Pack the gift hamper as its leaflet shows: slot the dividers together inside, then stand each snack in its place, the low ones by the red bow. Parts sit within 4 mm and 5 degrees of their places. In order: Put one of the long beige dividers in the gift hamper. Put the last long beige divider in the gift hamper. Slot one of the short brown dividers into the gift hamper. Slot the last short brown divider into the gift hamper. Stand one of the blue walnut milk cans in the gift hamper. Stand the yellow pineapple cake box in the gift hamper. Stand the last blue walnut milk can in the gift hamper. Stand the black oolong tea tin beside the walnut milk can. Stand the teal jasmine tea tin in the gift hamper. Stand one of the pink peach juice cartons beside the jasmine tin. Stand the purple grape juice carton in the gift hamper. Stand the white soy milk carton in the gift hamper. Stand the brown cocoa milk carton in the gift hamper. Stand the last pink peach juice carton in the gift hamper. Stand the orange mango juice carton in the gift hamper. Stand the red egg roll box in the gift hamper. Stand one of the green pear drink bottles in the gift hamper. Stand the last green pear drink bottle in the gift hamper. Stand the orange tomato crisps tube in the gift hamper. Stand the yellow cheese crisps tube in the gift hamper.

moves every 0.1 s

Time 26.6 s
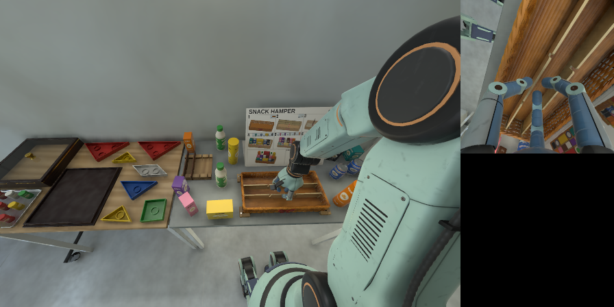C551 R559656324499600495501505600018t500482647i514509646m485508647e555520285

R463473514500514500500
R455475517500517499500
R453476518500519499500
R452476518501519500500
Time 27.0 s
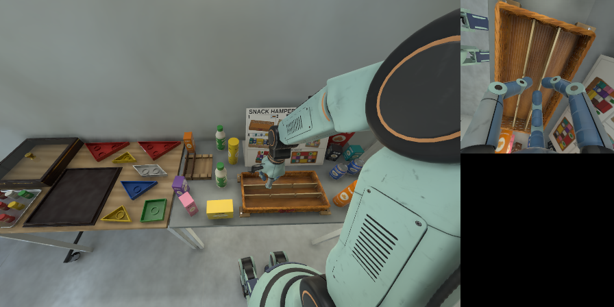C551 R539645331500600496527504596018t500482647i514509646m485508647e550517279

R452476517501519500500
R453477517500518500500
R453477518500518500500
R454477517500518501500
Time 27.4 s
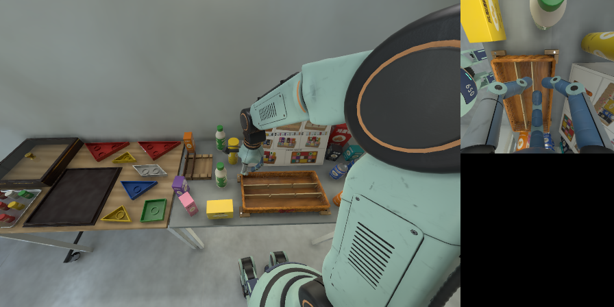C551 R518635339500600497553503585018t500482647i514509646m485508647e544518278

R454477517501518501500
R453479517501519500500
R453482517500519500500
R452491518500519500500
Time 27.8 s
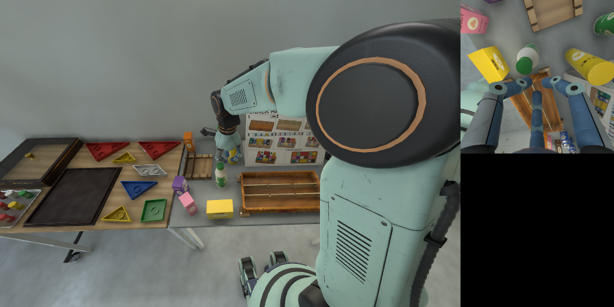C551 R497626346500600497575502566018t500482647i514509646m485508647e537521282

R451502519501519500500
R452515517501518500500
R454524516501518501500
R456528516501518501500
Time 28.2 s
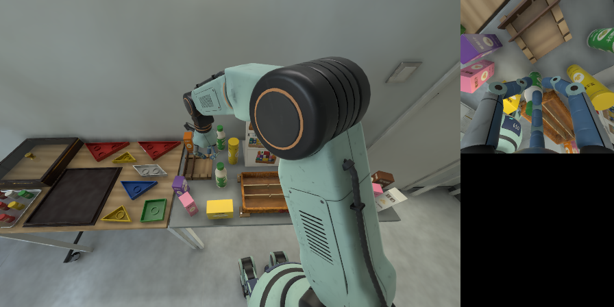C551 R477633354500600498590501543018t500482647i514509646m485508647e525531292

R456530516501517501500
R456531516501517500500
R457529516501517500500
R458529516502517501500
